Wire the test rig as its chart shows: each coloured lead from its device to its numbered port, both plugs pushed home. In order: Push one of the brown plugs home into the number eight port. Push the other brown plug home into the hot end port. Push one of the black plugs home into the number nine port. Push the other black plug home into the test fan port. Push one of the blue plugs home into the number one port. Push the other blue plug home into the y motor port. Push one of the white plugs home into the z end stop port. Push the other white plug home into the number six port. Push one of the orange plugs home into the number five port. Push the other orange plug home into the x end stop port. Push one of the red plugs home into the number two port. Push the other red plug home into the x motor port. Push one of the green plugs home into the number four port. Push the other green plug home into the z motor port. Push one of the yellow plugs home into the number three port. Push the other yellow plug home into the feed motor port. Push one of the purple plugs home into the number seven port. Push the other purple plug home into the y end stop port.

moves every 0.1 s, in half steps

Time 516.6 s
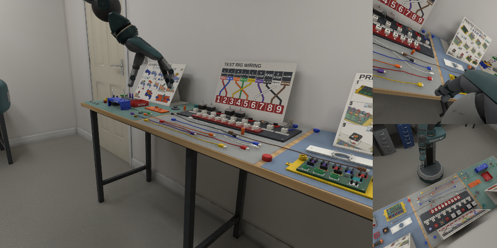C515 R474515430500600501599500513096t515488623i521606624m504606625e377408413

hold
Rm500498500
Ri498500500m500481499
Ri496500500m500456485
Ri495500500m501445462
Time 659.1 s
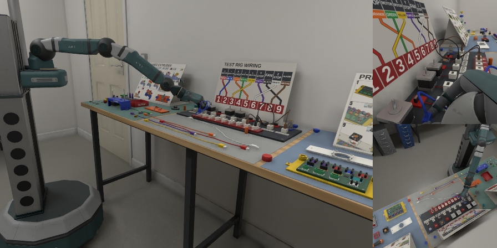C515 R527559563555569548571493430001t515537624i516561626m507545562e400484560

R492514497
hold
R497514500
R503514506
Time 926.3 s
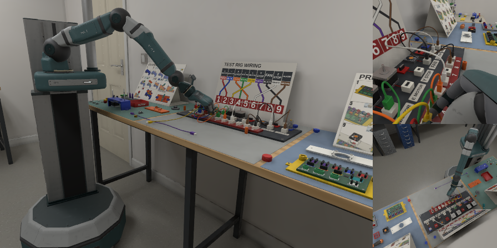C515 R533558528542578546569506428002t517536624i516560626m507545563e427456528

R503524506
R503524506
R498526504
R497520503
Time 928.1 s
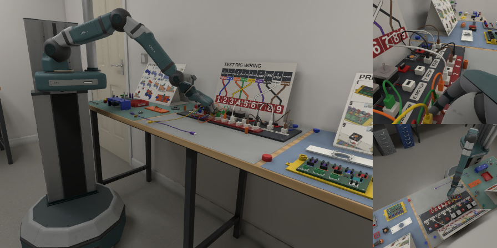C515 R533558529540579547569508428008t515531624i515565625m506544573e427456529

R490478490500502500500t500493501m500500502
R482456481t500493500i499503500
R478436477500504500500
R480428478i500499500
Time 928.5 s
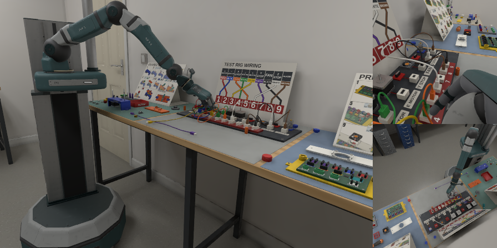C515 R530549525542579546567507426016t515524624i515568625m506544574e423449528

R485436484500502500500
R489450488500502500500t500502500
R495472494t500504500
hold
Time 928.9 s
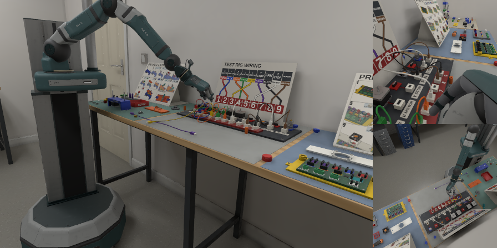C515 R528540523542579545566507425014t515526624i515566625m506543574e419441527

hold
R500500500
R497498500501500501500
R486498502505502509500
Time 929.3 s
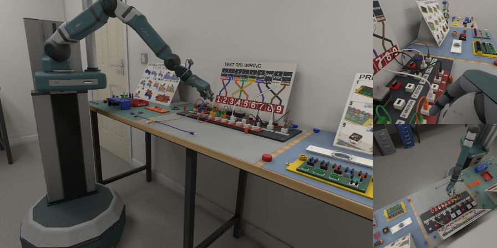C515 R528540523542579545566508425012t515528624i515566625m506543574e418441527

R473498503509506516500
R459496505512510525500
R452494507513512529500
R447496508514512530500
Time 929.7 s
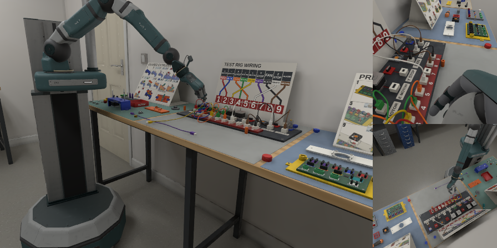C515 R519539524531581550558525422012t515528624i515566625m506543574e415437527

R447496508513514532500
R447496508514514533500
R446496506513514534500
R445494508511516533500
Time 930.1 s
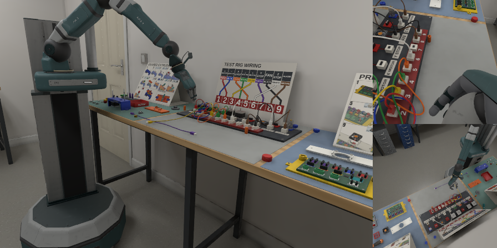C515 R508539526518582554541544420012t515528624i515566625m506543574e412433528

R445496508511516533500
R446496509510516534500
R447496508509516536500
R446496506507516534500
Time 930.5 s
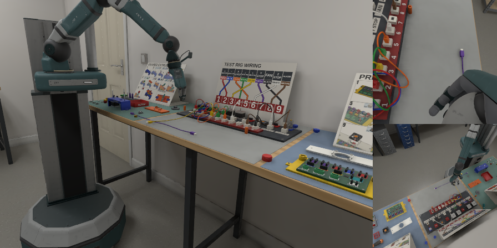C515 R496538527505581558519556420012t515528624i515566625m506543574e410431528

R446496506507516534500
R446496509504516534500
R446498509504516534500
R445498508503516535500
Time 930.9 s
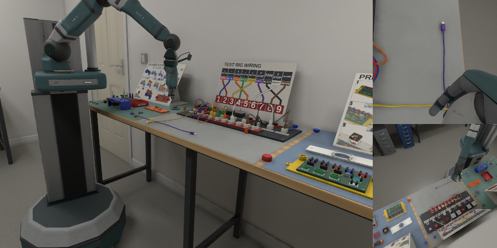C515 R484537529493579561496561421012t515528624i515566625m506543574e410430528

R445498508503516535500
R446498509501516534500
R446498509500516535500
R449496506499514534500
